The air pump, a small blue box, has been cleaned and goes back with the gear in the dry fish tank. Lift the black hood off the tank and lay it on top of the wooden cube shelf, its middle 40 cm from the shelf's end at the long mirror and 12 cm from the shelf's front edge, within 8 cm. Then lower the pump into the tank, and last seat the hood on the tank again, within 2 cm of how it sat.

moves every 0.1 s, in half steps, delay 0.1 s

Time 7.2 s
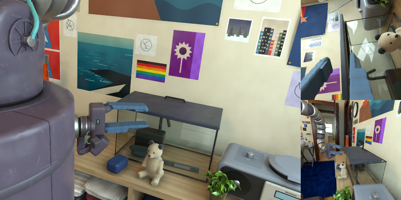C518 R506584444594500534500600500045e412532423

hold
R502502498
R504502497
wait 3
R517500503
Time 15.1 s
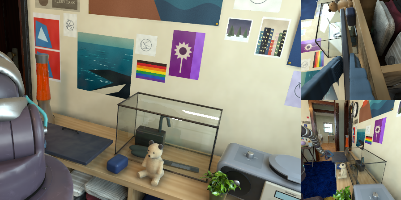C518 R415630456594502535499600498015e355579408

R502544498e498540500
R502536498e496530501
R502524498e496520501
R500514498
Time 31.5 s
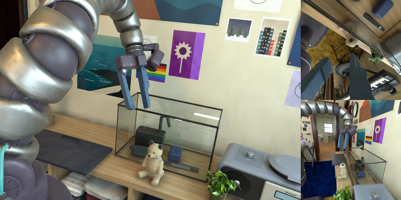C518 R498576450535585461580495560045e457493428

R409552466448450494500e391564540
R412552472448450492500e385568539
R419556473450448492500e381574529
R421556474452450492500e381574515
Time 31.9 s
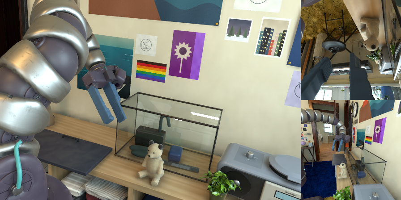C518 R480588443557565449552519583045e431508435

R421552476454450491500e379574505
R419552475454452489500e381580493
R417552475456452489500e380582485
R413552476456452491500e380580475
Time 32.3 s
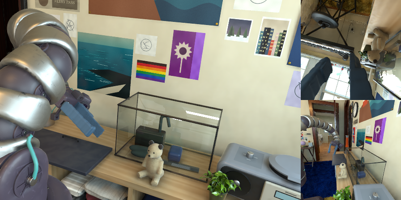C518 R463599438580541456523546586045e405527434

R409554474454454491500e387582466
R411552474456456491500e388580461
R415550475458458489500e387578455
R419552477458460489500e386574450
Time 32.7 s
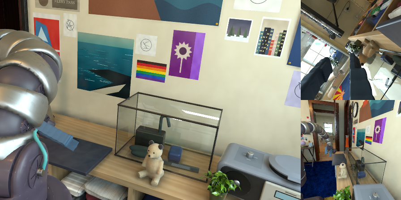C518 R443610433595521476501572569045e380546426

R422554482458460489500e393574442
R424558494458460489500e403578437
R426568504456458489500e408582432
R428574518453456487500
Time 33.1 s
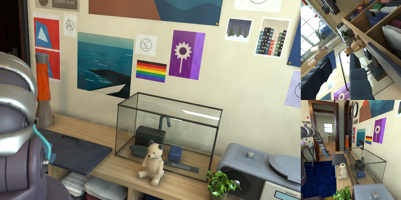C518 R426623432600507501494591540045e358567413

R434574531453456487500
R446570539460462490500e450566441
R456554540466468491500e457544450
R465544534475474494500e469528458
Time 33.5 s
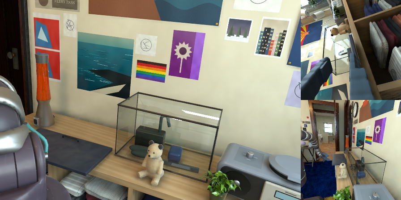C518 R413637439596499526498600509045e348586401

R478530524481480497500e479510469
R486520512490488500500e484496478
R493508505496494503500e491488491
hold
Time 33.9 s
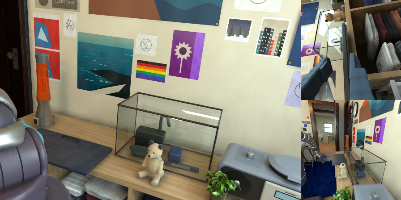C518 R410642443594499535501600500045e346591397

hold
R502500500
hold
hold
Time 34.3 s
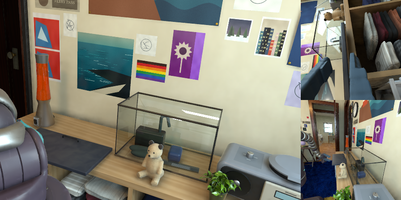C518 R410641443594500535500600500045e346590397

R506500497
hold
hold
hold
R509500517
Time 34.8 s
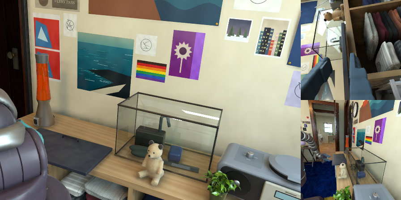C518 R410641443594500535500600500045e346590397

R516500536500500500496e500494514
R522498549e501498518
R518494550500498500483e507492521
R515492540e509482521
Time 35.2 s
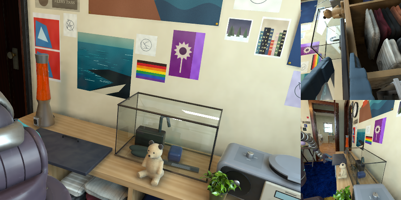C518 R414641451594499534501600500038e348591402

R508488525e504474513
R504490510e499478504
hold
hold
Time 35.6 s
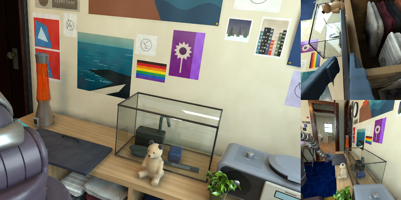C518 R416639456594500535500600500028e348589404

R500502498500500502472
hold
R500502498500500500500
R500502498
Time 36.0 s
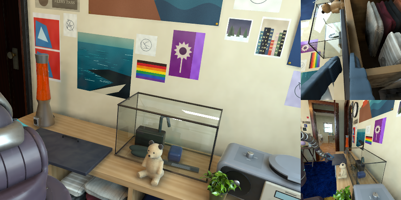C518 R415639456594500535500600500016e348588404

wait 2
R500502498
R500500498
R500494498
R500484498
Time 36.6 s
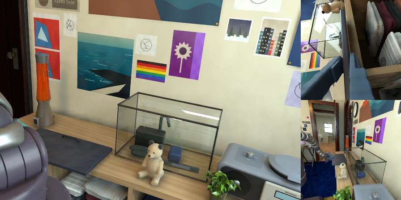C518 R415638456594501535499600499015e348588404

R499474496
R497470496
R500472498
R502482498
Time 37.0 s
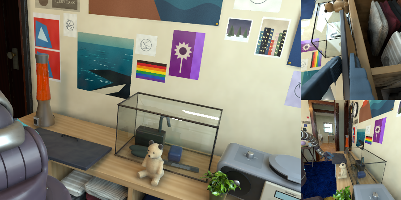C518 R415633455593501536499600499020e347581404

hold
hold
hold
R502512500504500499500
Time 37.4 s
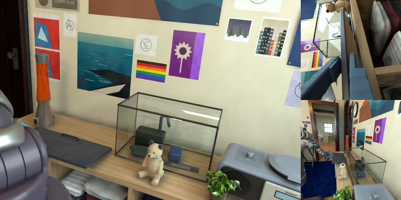C518 R415632455594501535499600499020e347581404

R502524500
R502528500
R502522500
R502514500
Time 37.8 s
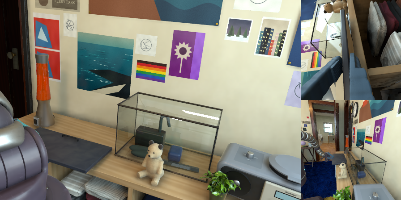C518 R415637456594500535500600500016e348587404

R502512498
hold
hold
R502498498
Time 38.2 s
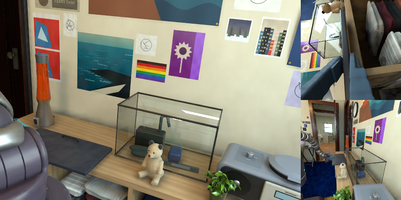C518 R415638456594500535500600500015e348588404

R502494498
R500484498
R500476498
R500470498
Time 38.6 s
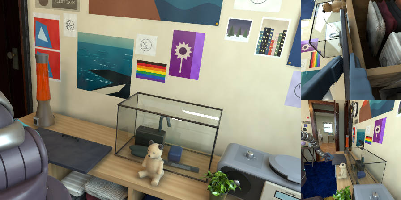C518 R415636456593501536499600499015e348584404

R499472496
R499484496
R500494498
hold
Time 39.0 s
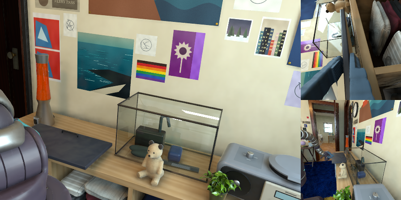C518 R415632455594501535499600499015e347581404

hold
hold
R502500498
R501500496
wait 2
